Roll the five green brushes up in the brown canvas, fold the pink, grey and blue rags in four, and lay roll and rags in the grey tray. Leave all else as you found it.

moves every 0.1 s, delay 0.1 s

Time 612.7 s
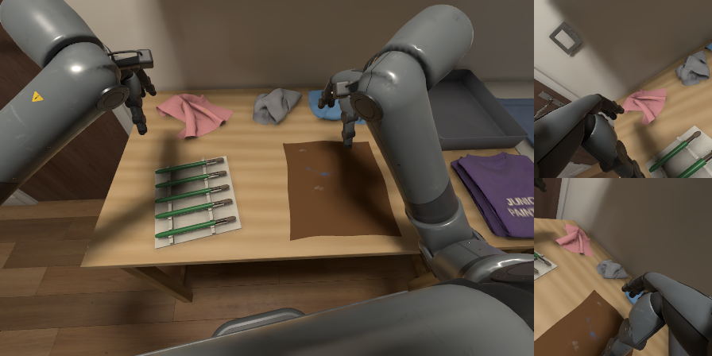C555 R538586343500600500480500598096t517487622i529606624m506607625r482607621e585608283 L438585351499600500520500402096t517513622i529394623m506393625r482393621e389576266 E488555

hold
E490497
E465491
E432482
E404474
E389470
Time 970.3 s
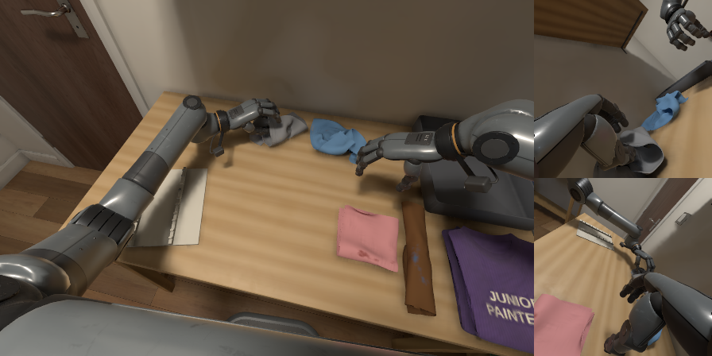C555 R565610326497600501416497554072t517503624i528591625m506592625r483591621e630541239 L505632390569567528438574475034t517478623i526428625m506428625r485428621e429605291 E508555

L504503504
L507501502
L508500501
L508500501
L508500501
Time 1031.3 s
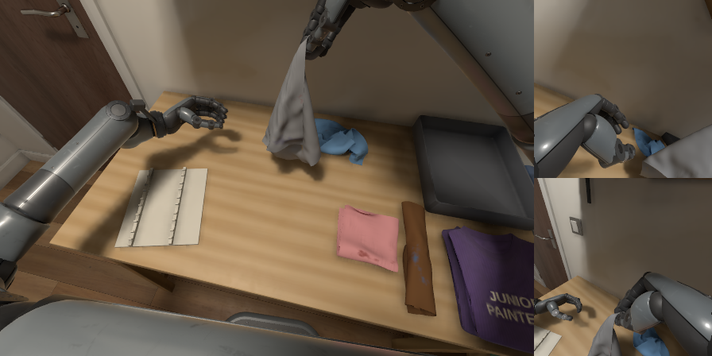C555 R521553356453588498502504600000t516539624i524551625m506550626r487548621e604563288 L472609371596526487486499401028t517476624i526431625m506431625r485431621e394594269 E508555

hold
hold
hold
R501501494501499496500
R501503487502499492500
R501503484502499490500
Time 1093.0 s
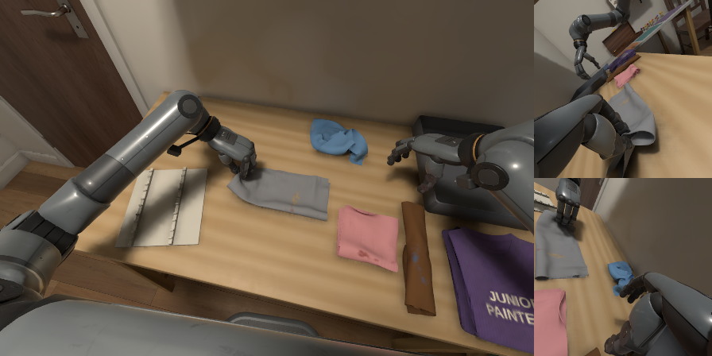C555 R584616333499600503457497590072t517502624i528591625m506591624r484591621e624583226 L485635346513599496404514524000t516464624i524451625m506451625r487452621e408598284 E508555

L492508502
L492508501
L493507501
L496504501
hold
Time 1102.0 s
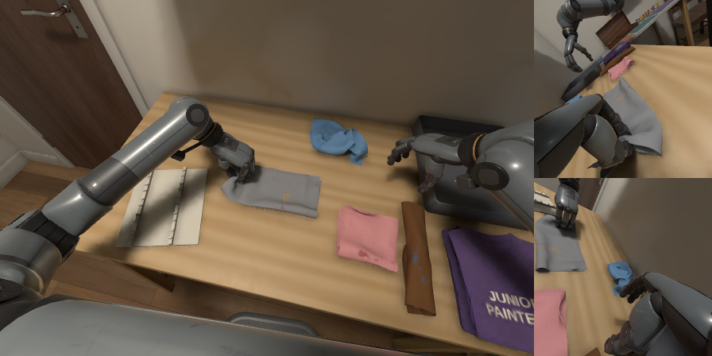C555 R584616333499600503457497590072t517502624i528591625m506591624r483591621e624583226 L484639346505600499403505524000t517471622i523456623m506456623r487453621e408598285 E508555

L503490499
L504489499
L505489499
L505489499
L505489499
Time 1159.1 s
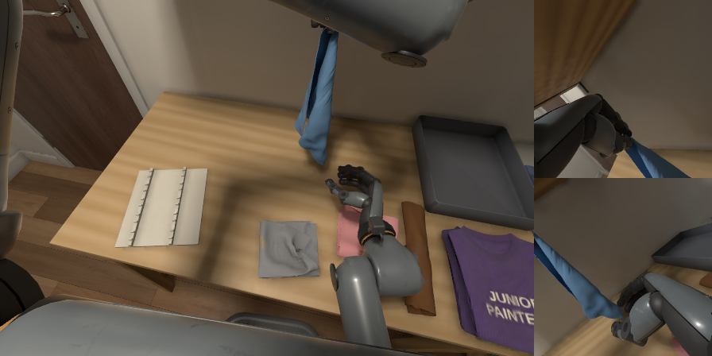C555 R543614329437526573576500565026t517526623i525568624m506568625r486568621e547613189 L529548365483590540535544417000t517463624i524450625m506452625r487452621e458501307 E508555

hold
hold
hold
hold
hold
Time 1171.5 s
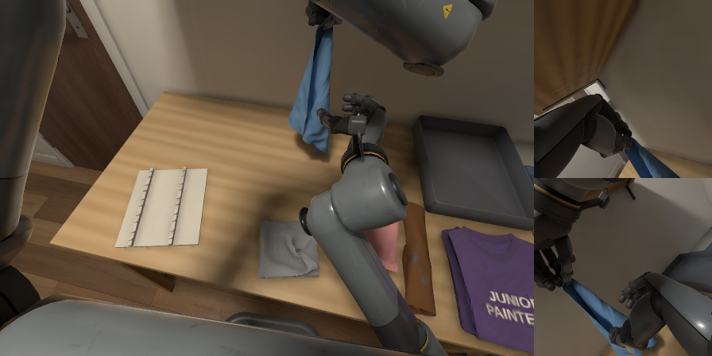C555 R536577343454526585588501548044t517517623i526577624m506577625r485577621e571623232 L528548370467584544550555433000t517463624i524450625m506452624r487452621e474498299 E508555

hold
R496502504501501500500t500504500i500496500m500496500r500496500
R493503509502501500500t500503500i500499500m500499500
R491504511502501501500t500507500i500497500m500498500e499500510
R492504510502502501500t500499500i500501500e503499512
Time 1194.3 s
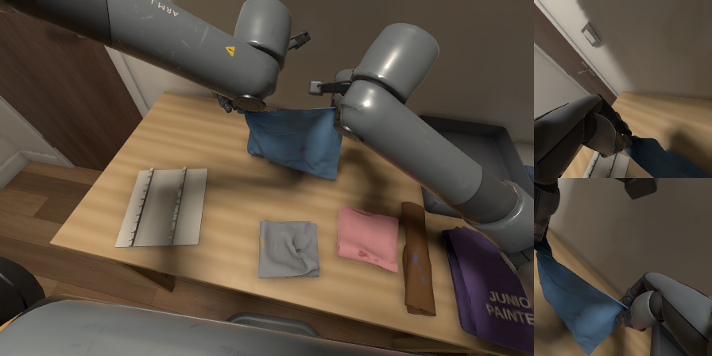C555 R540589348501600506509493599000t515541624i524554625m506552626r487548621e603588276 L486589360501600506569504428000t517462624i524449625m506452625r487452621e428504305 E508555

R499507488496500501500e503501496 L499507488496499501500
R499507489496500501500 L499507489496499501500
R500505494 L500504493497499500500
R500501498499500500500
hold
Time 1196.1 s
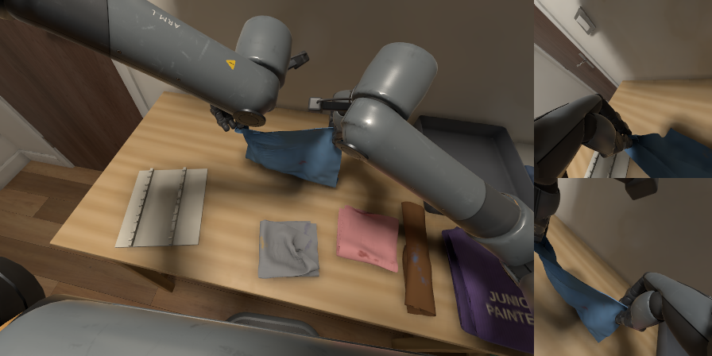C555 R538595339499600498509502600000t515541624i524554625m506552626r487548621e604591272 L485596351499600498569499427000t517462624i524449625m506452625r487452621e427505305 E508555

R497510487498500500500 L497510487498503500500
R497510487497500501500 L497511487498503501500
R497510487 L497510487498502501500
R497510487498500500500 L497510488498502500500
R497510487497500500500 L497510487497503500500e498500499
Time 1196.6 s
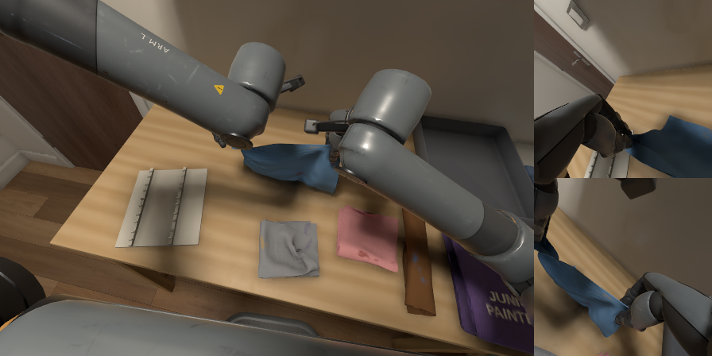C555 R537601332498600494509506599000t515541624i524554625m506552626r487548621e604594268 L483601344498600494565496424000t517462624i524449625m506452625r487452621e425507305 E508555

R497510487497500501500 L497510487497503500500
R497509487497500501500 L497509487498502500500
R497508487497500500500 L497508486499502500500
R497508487497500500500 L496508486499502501500
R497508487497500501500 L496509486498502501500
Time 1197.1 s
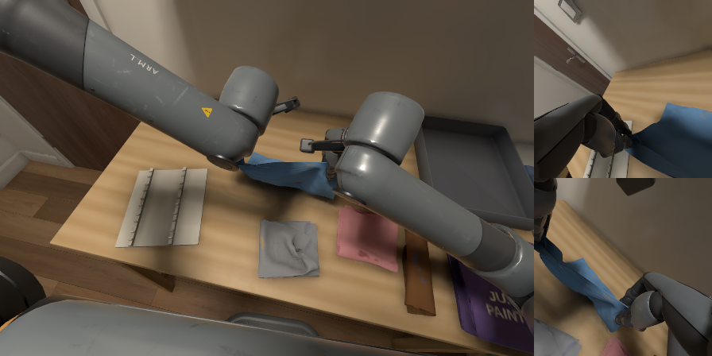C555 R535605325498599488509512599000t515541624i524554625m506552627r487548621e604596264 L481606337497600491561494421000t517462624i524449625m506452625r487452621e423508305 E508555

R497509487497500501500 L497509486
R497508487497500501500 L497508486498501500500
R497506490497500501500 L497506489
R498505493 L498505492499501500500e500499499
R499504494498500500500 L505508489498504499500e526475494
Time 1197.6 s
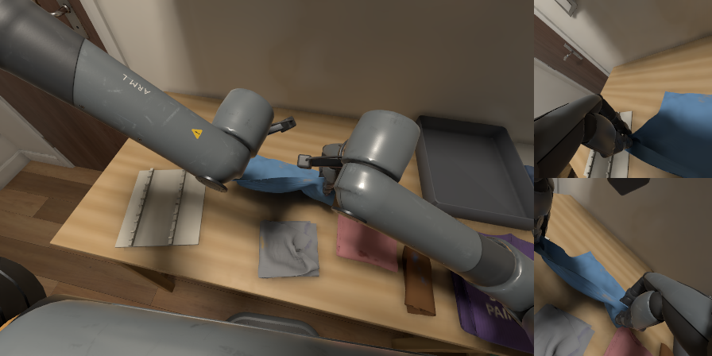C555 R534609318496599484509517598000t515541624i524554625m506552627r487548621e604599261 L480610330497599488560492420000t517462624i524449625m506452625r487452621e423508305 E508555

R499504494e496506495 L504507490498503500500e560443479
R500504492498500501500e491512492 L498503494e586433460
R500505490e486518489 L495500497e590448451
R498505491498500500500e483520488 L495498499501499501500e557474466
R497504494e487513492 Le519493488
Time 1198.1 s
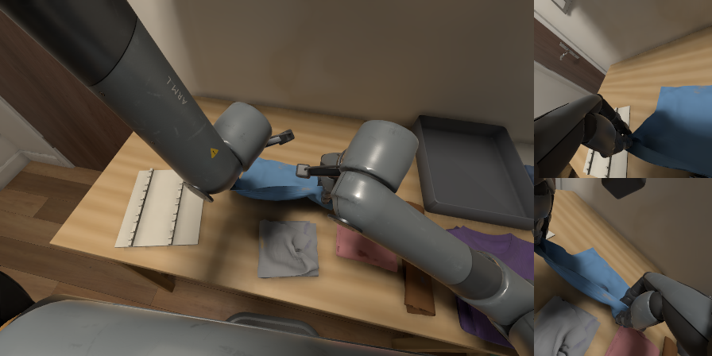C555 R532612314495598480508520598000t515541624i524554625m506552627r487548621e598606257 L479612327496599487558492419000t517462624i524449625m506452625r487452621e459483288 E508555

Re495505496
hold
L502500500
L502499499500500500500
hold
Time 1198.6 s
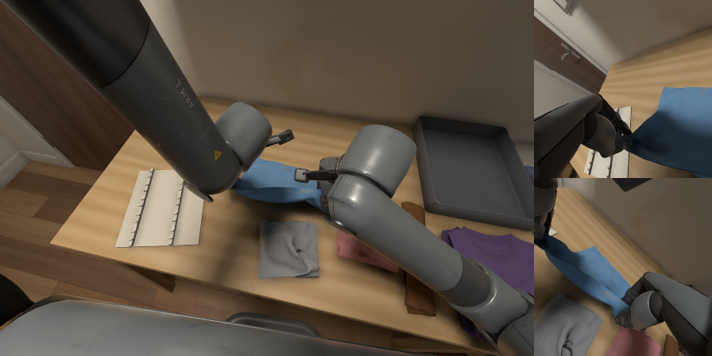C555 R532613313495598480508521597000t515541624i524554625m506552627r487548621e597607256 L479612327496599487558491419000t517462624i524449625m506452625r487452621e460483288 E508555

hold
hold
hold
hold
L500500500
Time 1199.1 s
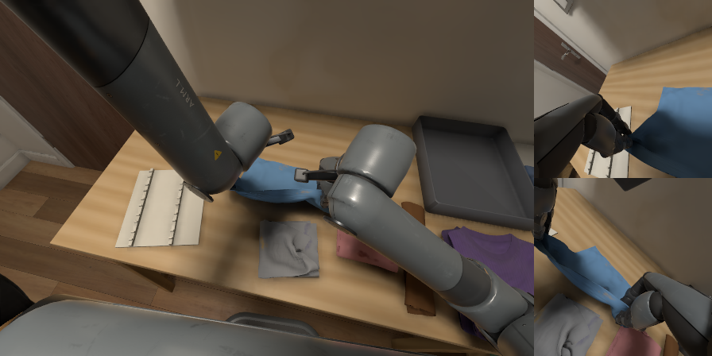C555 R533613314495598480508521597000t515541624i524554625m506552627r487548621e597607255 L479612327496599487558491419000t517462624i524449625m506452625r487452621e460483288 E508555

hold
R500500501 L500501502
R502502504497502501500 L503503507499501500500e492506509
R504504507495504502500 L505504512497502501500e485511517
R504505510494504502500 L504505515497502501500e484514520
R505505510494505502500 L504505516497502501500e485515519
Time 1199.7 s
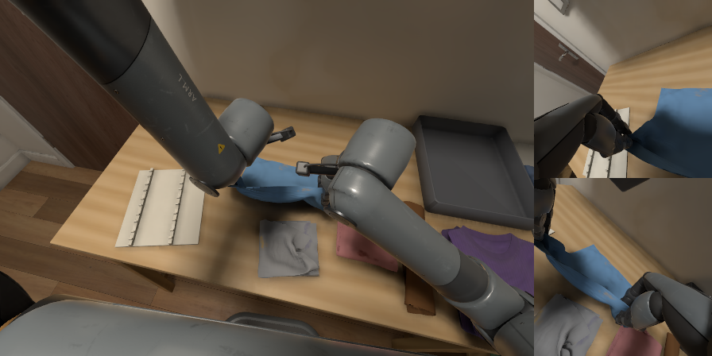C555 R534613316493597475512526596000t515541624i524554625m506552627r487548621e596608257 L480614331495599484557490418000t517462624i524449625m506452625r487452621e455487294 E508555

R505504509494505502500e498499506 L505505515497502501500e486516518
R505504508495504501500e502495508 L506505514497502501500e486516517
R505505510496502501500e505493507 L505505514e487517516
R504505512496501502500e505493507 L504506514498500500500e488517515
R504505512496500502500e505492507 L505506513497500500500e490518515
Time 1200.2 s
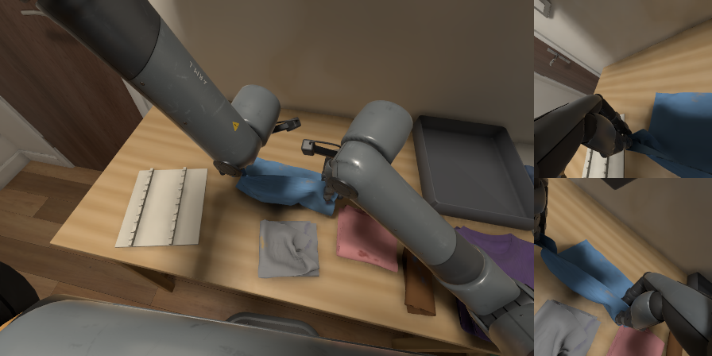C555 R536616321488593466517536592000t516541624i524554625m506552627r487548621e596605260 L483617339493598479555486417000t517462624i524449625m506452625r487452621e448496303 E508555

R505506512496500501500e506492507 L506506513497500501500e491519514
R505506512497500501500e505492507 L505506513498500501500e491520514
R505506512497500501500e505492507 L505506513498500501500e493519512
R505506513496500501500e505491508 L505505514498500500500
R505506512496500502500e504491508 L505505514498500500500
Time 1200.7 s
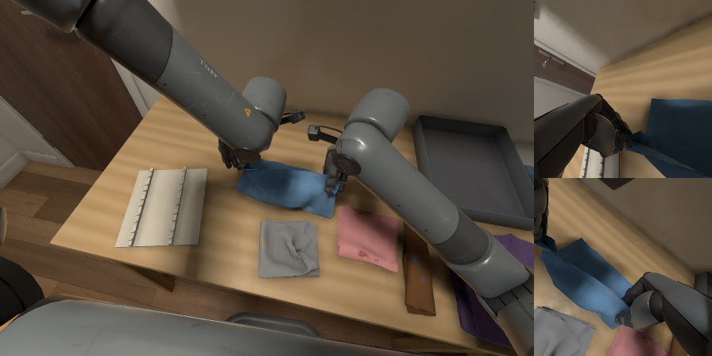C555 R539619327486590459516543589000t516541624i524554625m506552627r487548621e599601264 L486620346491596474555483418000t517462624i524449625m506452625r487452621e445506310 E508555

R504505512497500502500e504492507 L505506513498500501500
R505506512497500501500e503492508 L505506512497500501500
R504507511497500501500e503491507 L505507512
R504509510496500501500e503492507 L504508512498500501500
R504509510496500501500e502492507 L504509511498500501500
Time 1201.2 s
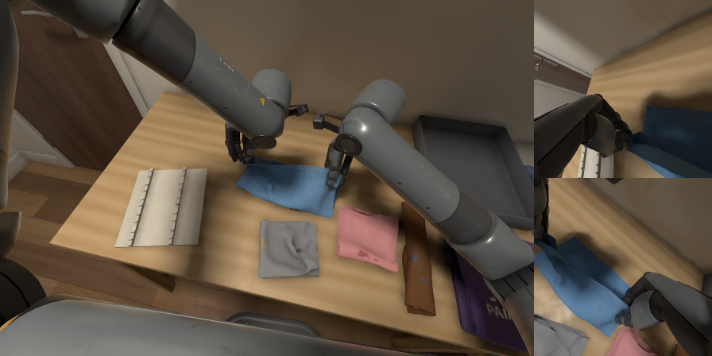C555 R541623334484587453515550586000t516541624i524554625m506552627r487548621e601596269 L488624353490595470555480419000t517462624i524449625m506452625r487452621e449512313 E508555

R504509511497500502500e501493507 L505508510498500501500
R504509511497500502500e499495506 L504508510498500500500
R504510510496500501500 L504509510498500500500
R503509510497500501500 L504508511498500501500
R503509510497500501500 L504508511
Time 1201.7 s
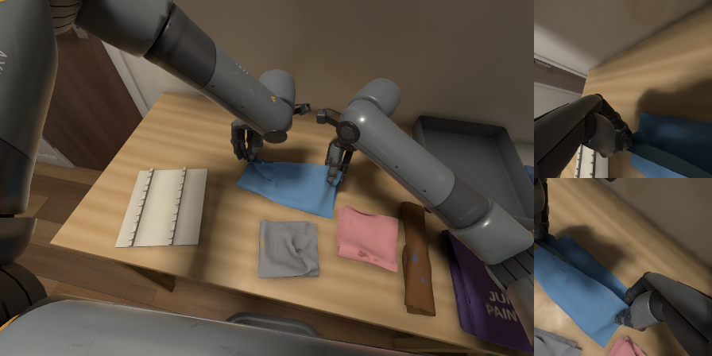C555 R543628339482582446513556581000t516542624i524554625m506552627r487548621e600594272 L490629359489593466556477420000t517462624i524449625m506452625r487452621e453518316 E508555

R503509508497500501500 L504508509499500500500
R503509507497500501500 L502508507499500500500
R502510506497500501500 L502508506499500501500
R502510506497500501500 L502508506498500501500
R502510506496500501500 L503508506
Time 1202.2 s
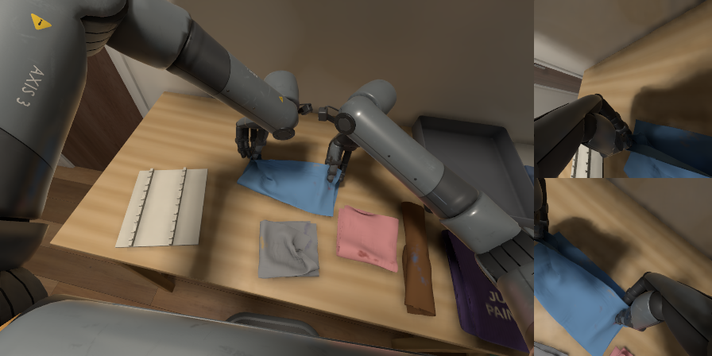C555 R544633343480578441512562578000t516542624i524554625m506552627r487548621e597594275 L492633363487592463556476421000t517462624i524449625m506452625r487452621e456525318 E508555

R502508506497500501500 L502508506499500500500
R501504503
R500501500
R500500499
hold
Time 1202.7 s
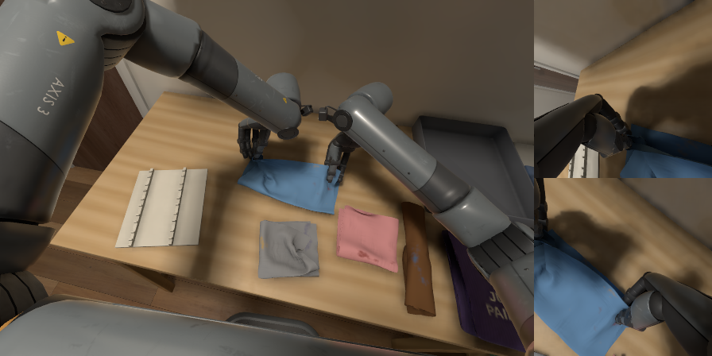C555 R545636345479576438511565576000t516542624i524554625m506552627r487548621e596594276 L492636365487591461556475421000t517462624i524449625m506452625r487452621e457527319 E508555

hold
hold
R501502500499500500500
R501505500498500501500
R501506500
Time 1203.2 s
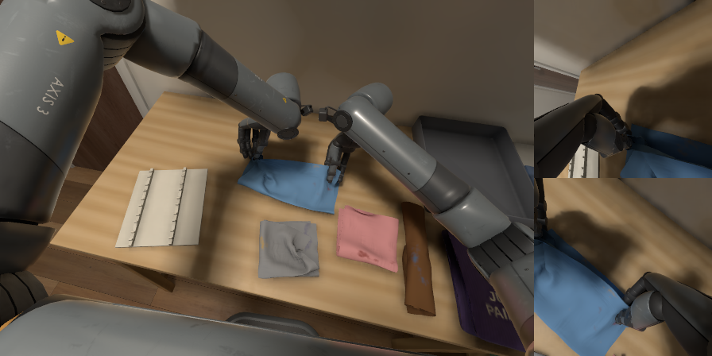C555 R545637345479575438511565575000t516542624i524554625m506552627r487548621e596594277 L492636365487591462556475421000t517462624i524449625m506452625r487452621e457527319 E508555

R501505500
R501503499
hold
R500500500
hold
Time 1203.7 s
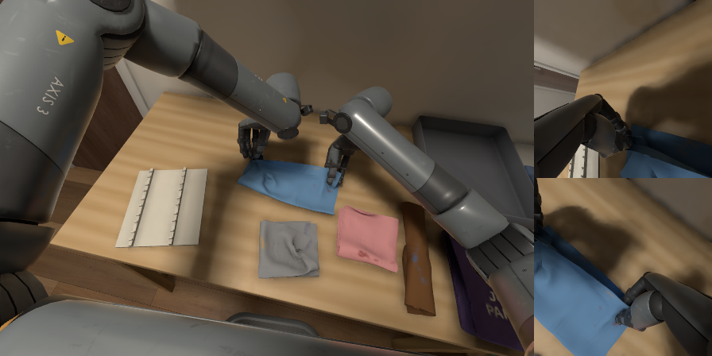C555 R545639345478575437511566574000t516542624i524554625m506552627r487548621e596594276 L492636365487591462556475421000t517462624i524449625m506452625r487452621e457527319 E508555

R500500500499500500500
hold
Rt502511496i500494497m500496497r500504500
R500499501t502498499i500503499m500504498r499510501
Rt501490499i501510500m500509498r499513501
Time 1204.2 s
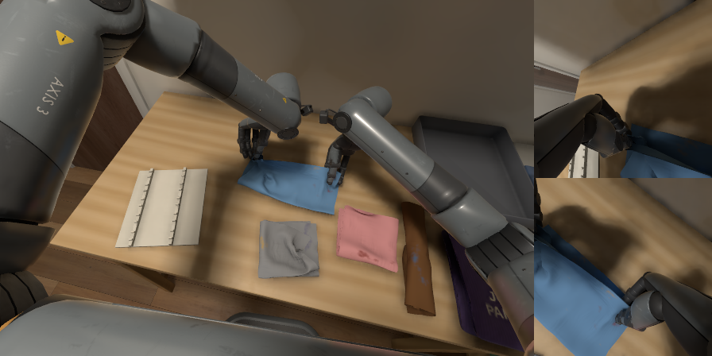C555 R545639345478574436511567574000t516542624i524555625m506554626r487551621e595594277 L492636365487591462556475421000t517462624i524449625m506452625r487452621e457527319 E508555

R500500500t501488499i501508499m500510498r499508500
Rt500490500i501507500r499507499
Ri500502500m500503500
Rt500499500
Rm500501501
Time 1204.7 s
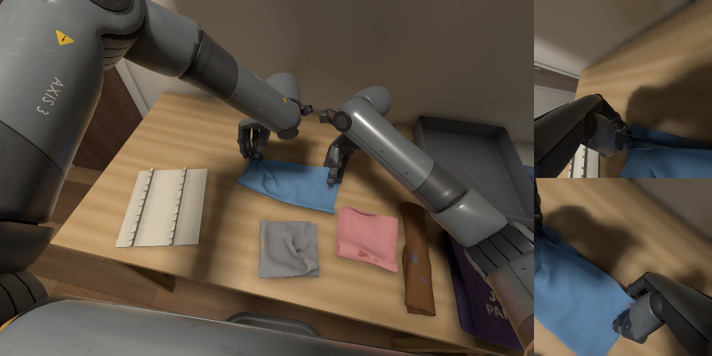C555 R545639345478574436511567574016t517531623i525564625m506562625r486563621e595594277 L492636365487591462556475421000t517462624i524449625m506452625r487452621e457527319 E508555

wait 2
R501500501t500500501
hold
Rm500502500
R500500501
R501500502
R501500503
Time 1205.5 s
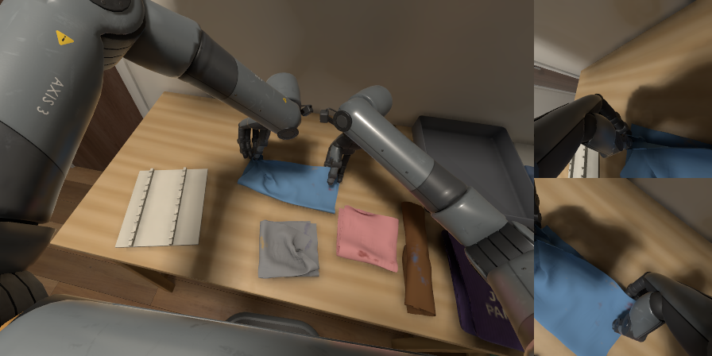C555 R546638346478574436511567574016t517531624i525564625m506563624r486563621e595594277 L492636365487591462556475421000t517462624i524449625m506452625r487452621e457527319 E508555

R502500504
R502500504m500502501
R502500504
R501500504
R501501503
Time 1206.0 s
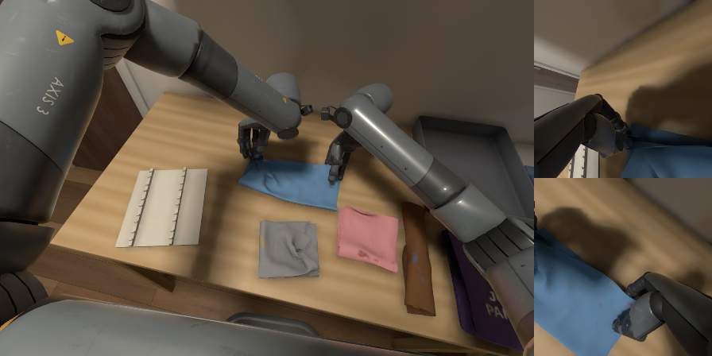C555 R547638348478574436511567574016t517531624i525564625m506563625r486563621e594593279 L492636365487591462556475421000t517462624i524449625m506452625r487452621e457527319 E508555

R502501503
R503500505
R503499506
R502499506
R502499506
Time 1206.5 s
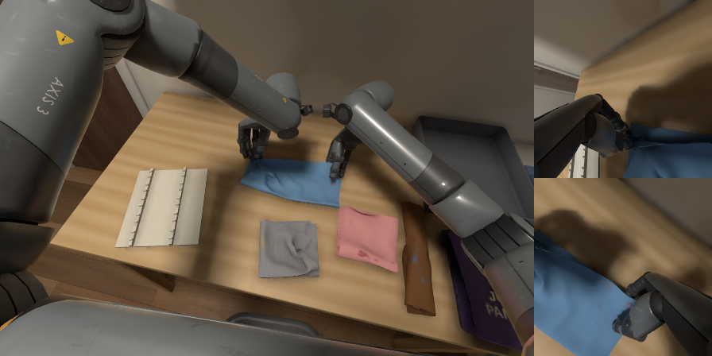C555 R548638351478574436511567574016t517531624i525564625m506563625r486563621e593592280 L492636365487591462556475421000t517462624i524449625m506452625r487452621e457527319 E508555

R503499506
R503499506m500500499
R502498506m500499500
R502498505m500499500
R502499503
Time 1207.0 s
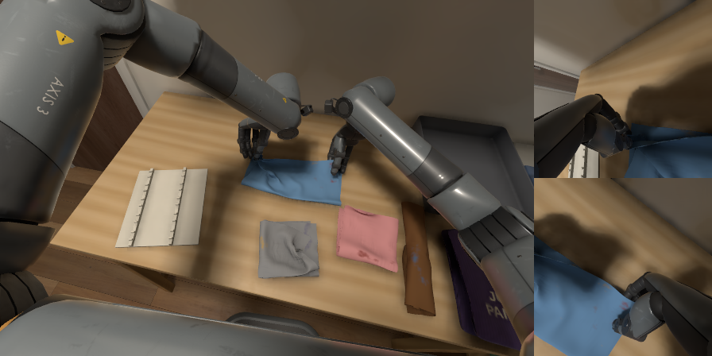C555 R549638354478574436511567574017t517531624i525564625m506564625r486563621e592590282 L492636365487591462556475421000t517462624i524449625m506452625r487452621e457527319 E508555

hold
hold
hold
R505492501503500499500
R510483503506500498500
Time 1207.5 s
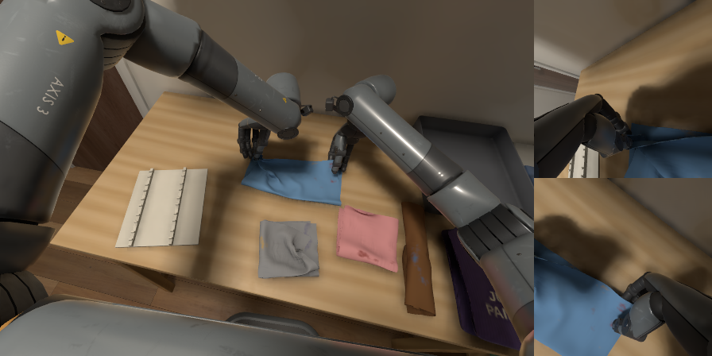C555 R551636355479575438511565575016t517531624i525564625m506563625r486563621e593590282 L492636365487591462556475421000t517462624i524449625m506452625r487452621e457527319 E508555

R512480503507500498500
R513481502507500497500
R516483496508500497500
R521485490509501496500
R524487486510501496500
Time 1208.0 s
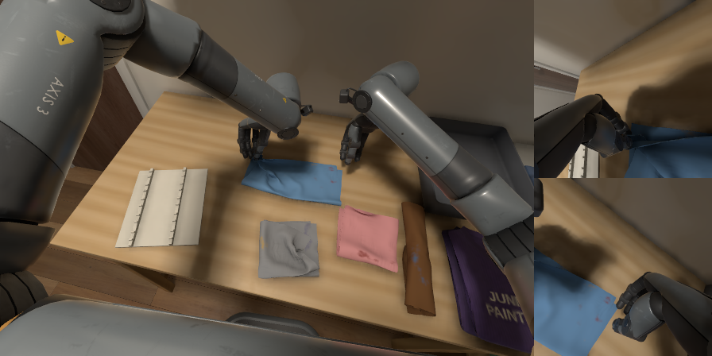C555 R560627354483585450515552584016t517531624i525563625m506563625r486563621e602589275 L492636365487591462556475421000t517462624i524449625m506452625r487452621e457527319 E508555

R524486485511500496500
R523486486511500496500
R523487487510501496500 L500500500
R523488486510501496500
R523487486510500496500e521492470
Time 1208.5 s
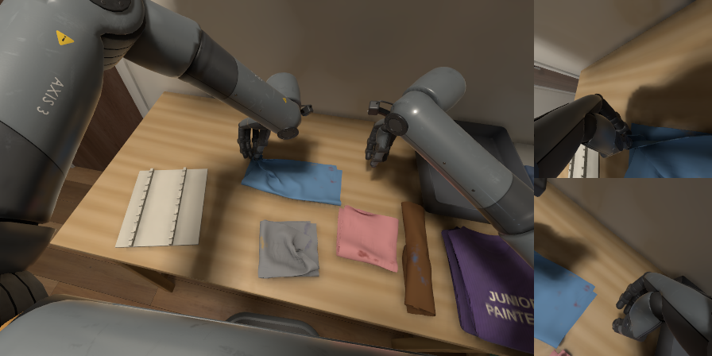C555 R573620347490595470520532593016t517531624i525563625m506563625r486563621e614588260 L493636365487591462556475421000t517462624i524449625m506452625r487452621e457527319 E508555

R523487486511500496500
R524487486511501496500
R524488485510501495500
R522488487509501496500
R513493492506500498500
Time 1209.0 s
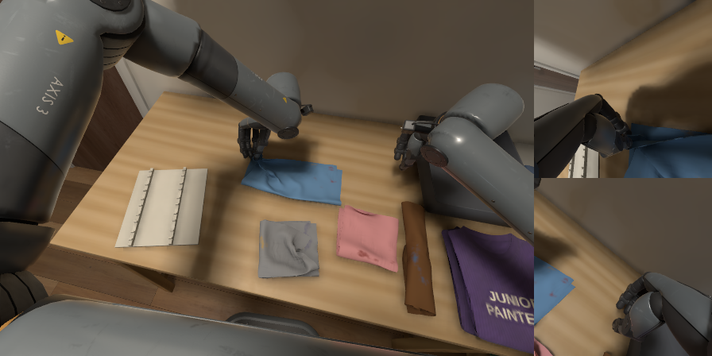C555 R586613340497599490522511597016t517531624i525563625m506563625r486563621e623583242 L492635365487591462556475421000t517462624i524449625m506452625r487452621e457527319 E508555

hold
hold
hold
L499499501500495502500
L499498501501490504500
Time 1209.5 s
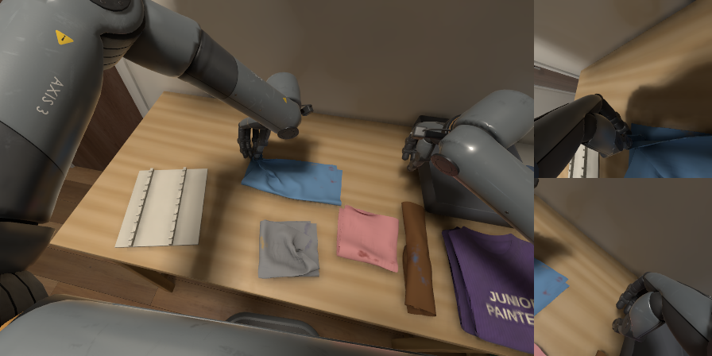C555 R587613340498600492522509597016t517531624i525563625m506563625r486563621e623583240 L492635365487591461559475423000t517462624i524449625m506452625r487452621e458528319 E508555

L499499501501488504500
L498499501501487504500
L498499501501487504500
L498498501501488504500
R500499500 L498498501501488504500
